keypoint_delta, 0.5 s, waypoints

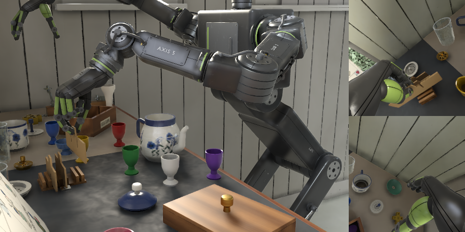R -425 56 1256, 0 100 0, -94 0 -34, 96, tips 15 -12 123, 21 106 124, 4 106 125, -13 107 122, -28 104 102. L -227 239 853, -7 100 -4, 90 8 43, 0, tips 15 -40 124, 23 -54 126, 6 -53 125, -9 -40 62, -21 -40 56. Base. Camera 363, 0 25 97, 100 1 0

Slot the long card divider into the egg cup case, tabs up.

R500500500 L500490500500500501500501501t503480491i499510496m500510495r499500496l500499497
